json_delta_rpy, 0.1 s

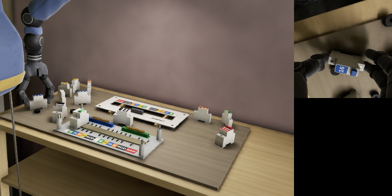R 607 160 51, 0 0 -100, 91 -40 0, 71, tips 0 -39 178, 15 56 178, -15 53 179. Base. Camera -533 -772 598, 89 32 -33, 37 -93 8

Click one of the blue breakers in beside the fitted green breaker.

{"arm": {"position": {"x": 0.1, "y": 0.6, "z": 1.7}, "grip": 0.37}}
